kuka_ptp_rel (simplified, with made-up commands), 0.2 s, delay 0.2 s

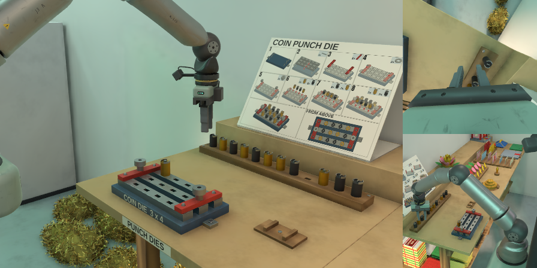R joints 1 46 -11 80 9 53 46, 647 -97 96, 1 -2 -100, 87 49 0, 30. Torso joints 474. Base. Camera -116 -861 405, 67 69 -29, 72 -69 1

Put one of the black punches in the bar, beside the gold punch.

PTP_REL {A1 0.03, A2 2.42, A3 0.32, A4 -3.84, A5 0.33, A6 1.82, A7 0.57}
